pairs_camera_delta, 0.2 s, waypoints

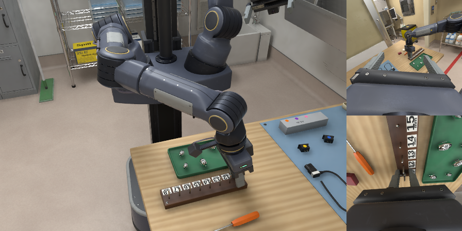R 163 159 778, 23 74 63, -28 -57 78, 24. L 272 -292 873, -30 72 -62, -86 8 51, 110. Camera 625, -2 -80 -60

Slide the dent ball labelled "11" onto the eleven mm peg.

R: position x=-1 y=-6 z=-5 rotation rx=-1.8 ry=-1.9 rz=-0.3 | L: position x=+0 y=+0 z=+0 rotation rx=-0.1 ry=+0.0 rz=+0.0
